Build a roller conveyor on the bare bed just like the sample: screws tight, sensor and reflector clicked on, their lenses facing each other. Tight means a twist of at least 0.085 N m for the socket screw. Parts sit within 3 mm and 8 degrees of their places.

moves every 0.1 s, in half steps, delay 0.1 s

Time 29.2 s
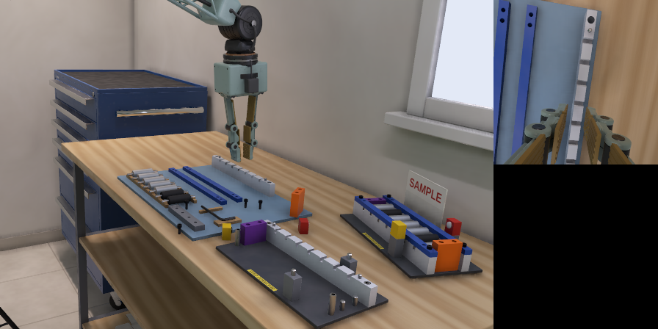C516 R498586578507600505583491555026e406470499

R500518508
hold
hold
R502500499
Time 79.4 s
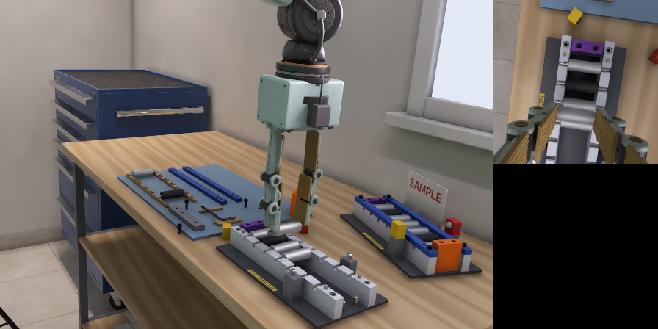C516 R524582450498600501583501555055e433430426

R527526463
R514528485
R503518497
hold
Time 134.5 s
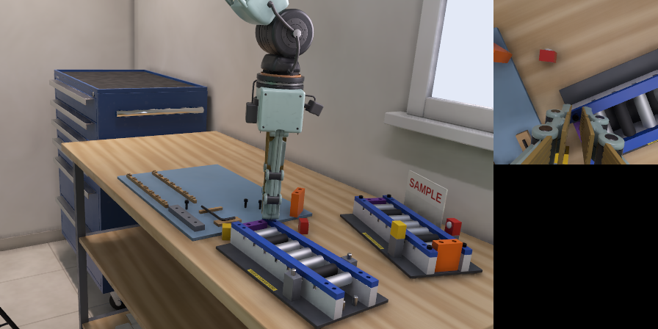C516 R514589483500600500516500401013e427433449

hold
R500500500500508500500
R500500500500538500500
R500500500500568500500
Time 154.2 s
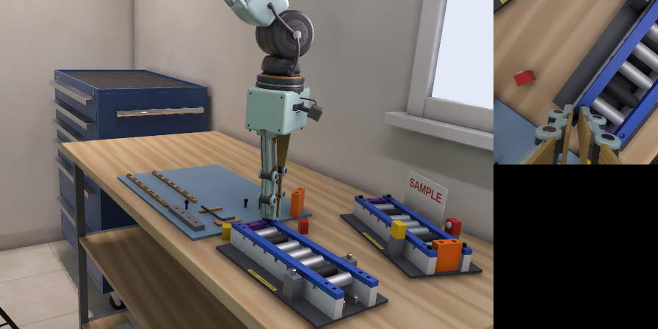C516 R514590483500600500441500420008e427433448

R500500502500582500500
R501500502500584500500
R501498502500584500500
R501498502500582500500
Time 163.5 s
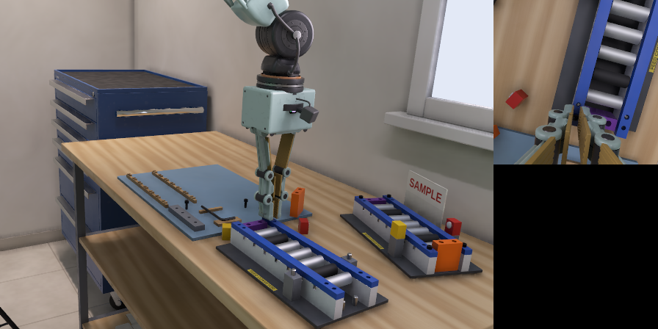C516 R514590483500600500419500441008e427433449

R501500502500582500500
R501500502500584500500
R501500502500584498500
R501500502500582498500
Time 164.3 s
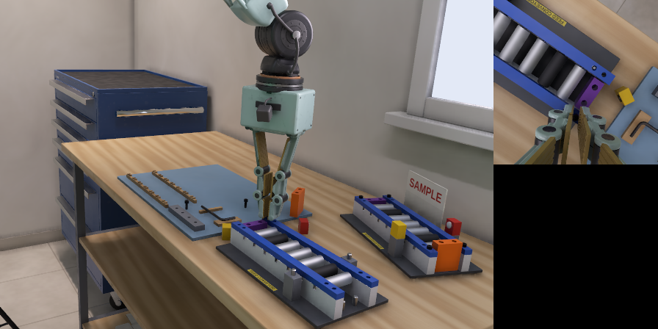C516 R514590483500600500418500557008e427433449

R503500503500584500500
R503500503500582498500
R503500503500582498500
R501500502500584498500
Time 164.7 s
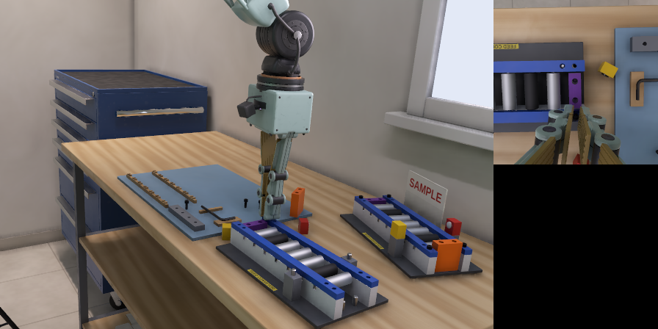C516 R514590483500600500473500596008e427433449

R500500500500584500500
R500500500500582500500
R502500500502582500500
R501500502500582500500
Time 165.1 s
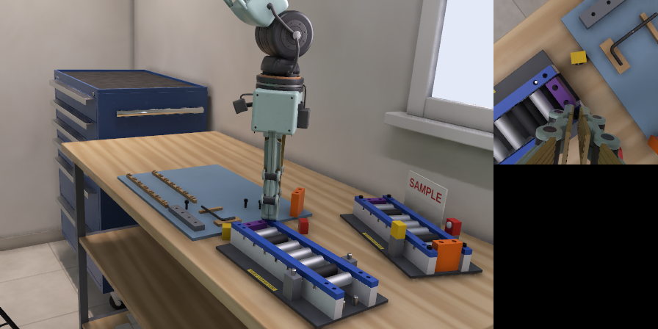C516 R514590483500600500534500594008e427433449

R501500502500584500500
R501500502500584500500
R501500502502582499500
R501500502500582498500
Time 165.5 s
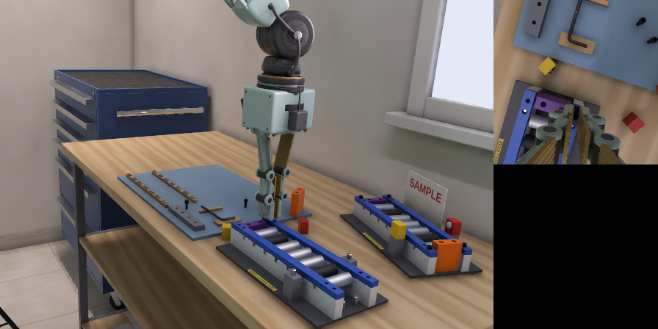C516 R514590483500600500582500557008e427434449

R501500502500584498500
R501500502500584500500
R501500502502582500500
R501500502502582499500
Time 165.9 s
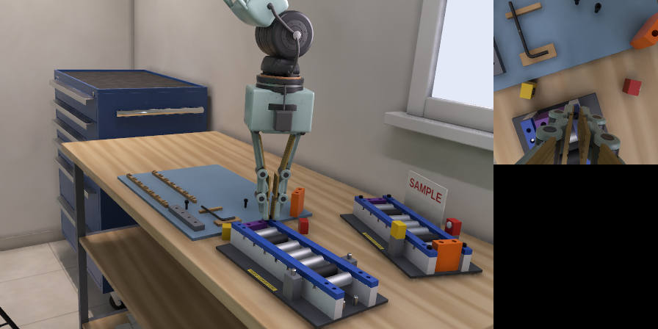C516 R514590483499600499600501499008e427434449

R501500502500582498500
R501500502500582500500
R503500503500584500500
R501500502502584499500
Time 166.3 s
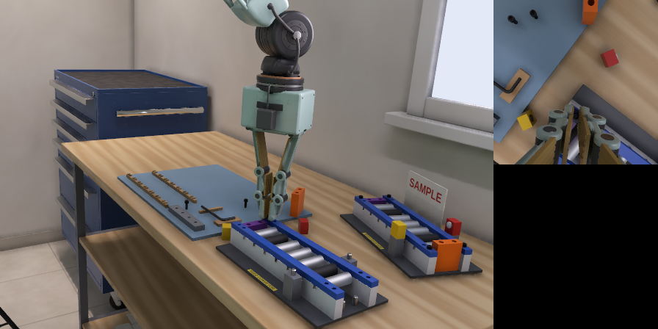C516 R514590483499600499581500442008e427434449

R501500502500570498500
R503498503500546500500
R503498503500522500510
R502498500502508499507
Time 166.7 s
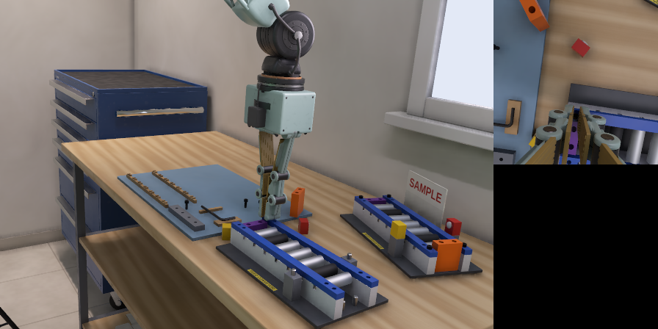C516 R514590483499600499554500416010e427434449

R500500500
hold
hold
hold
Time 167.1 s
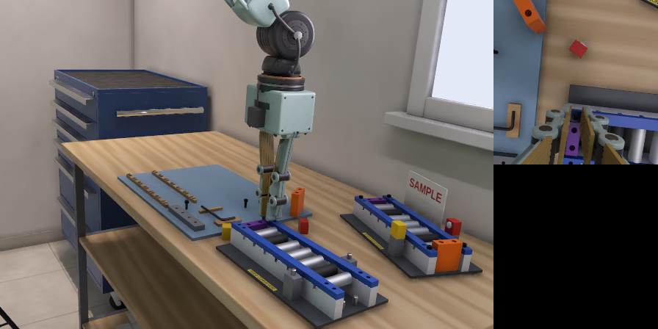C516 R514590483500600500553500416015e427434449

hold
hold
R500500500500466500500
R500500500500432500500
R500500500500416500500
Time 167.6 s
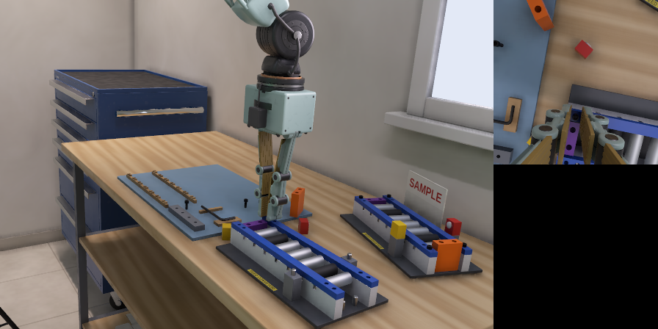C516 R514590483500600500567500425015e427434448

R500500500500416498500
R500500500500418498500
R500500500500418500500
R500500500500418500500
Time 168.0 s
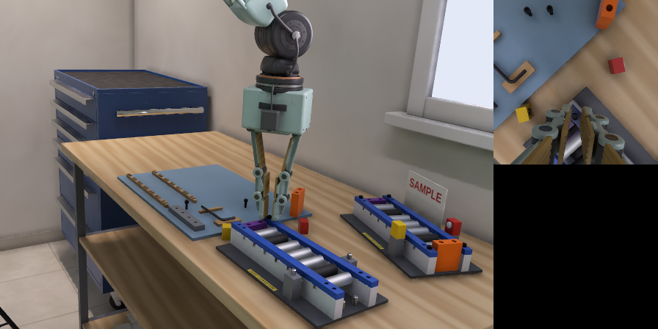C516 R514590483500600500599500485015e427433449

R500500500500418500500
R500498500500416500500
R500500500500416500500
R500500500500418500500
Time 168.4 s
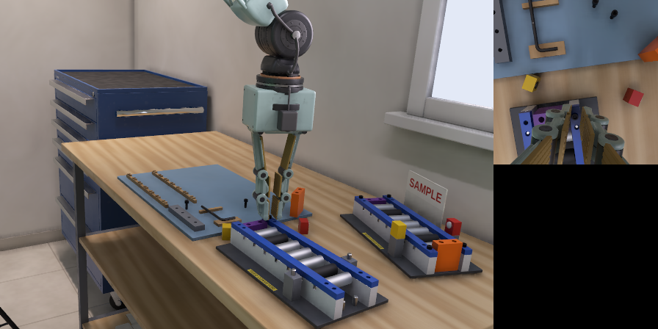C516 R514590483500600500589500545015e427433448

R500500500500418500500
R500500500500418500500
R500500500500418500500
R500500500500418500500
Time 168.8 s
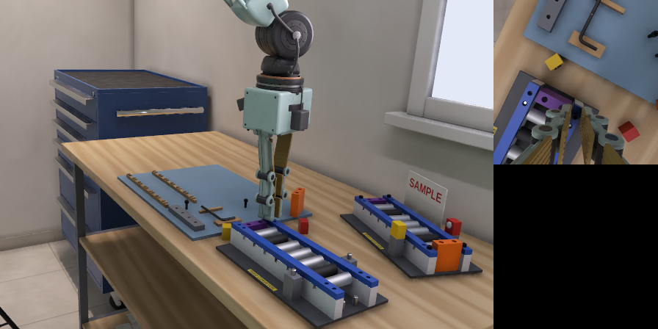C516 R514590483500600500547500588015e427433448

R500500500500432500485
R500500500500464500500
hold
hold
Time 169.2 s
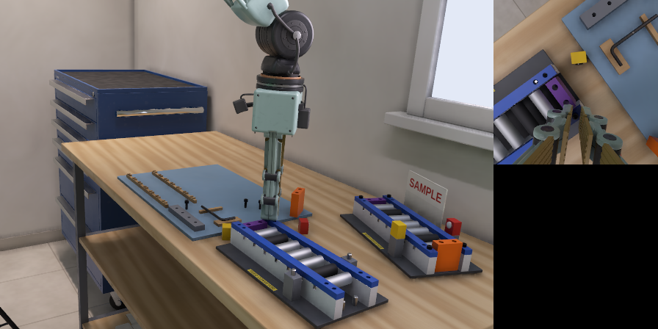C516 R514590483500600500517500599009e427433448

hold
hold
R501500502500516500500
R501500502500548500500
R500500502500574500500
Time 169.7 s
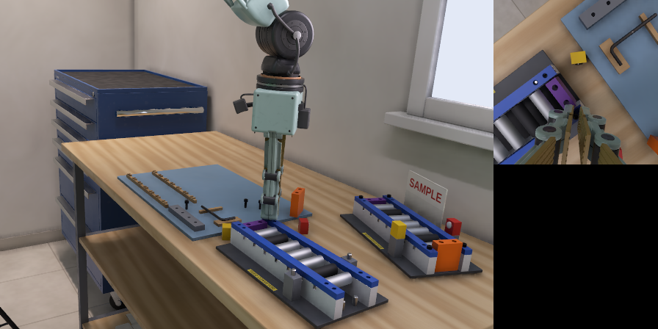C516 R514590483500600500526500597008e427434449

R500500502500584500500
R500500502500584500500
R500500502500584500500
R500500502500586498500
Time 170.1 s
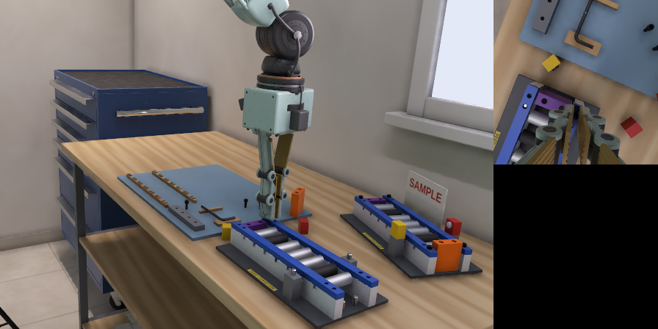C516 R514590483500600499576501565008e427434449

R501500502502586499500
R501500502502584500500
R501500502502584500500
R501500504500586500500
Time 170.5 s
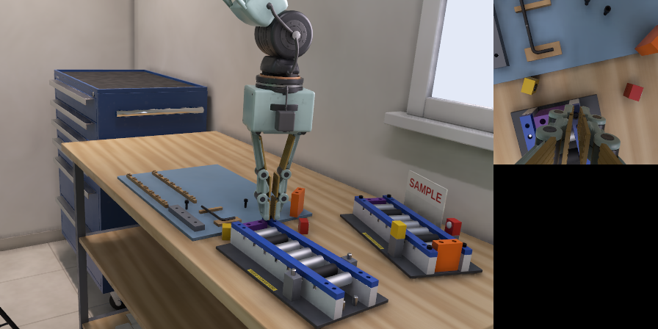C516 R514590483499600500600501508008e427434449

R501500502500586498500
R501500502500584498500
R501500502500584498500
R503500503502586500500
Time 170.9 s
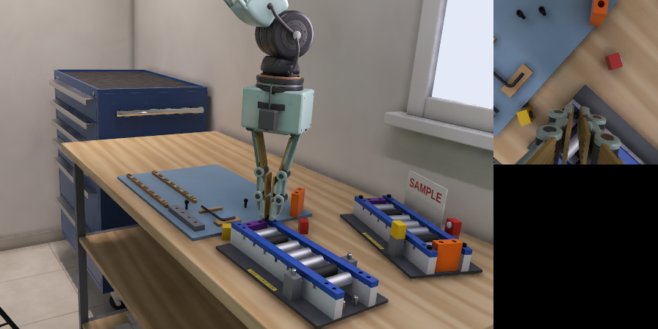C516 R514590483500600499586499449008e427433449

R501500502502574500500
R502500500502548499500
R500500500500524498510
R500500500500510500506
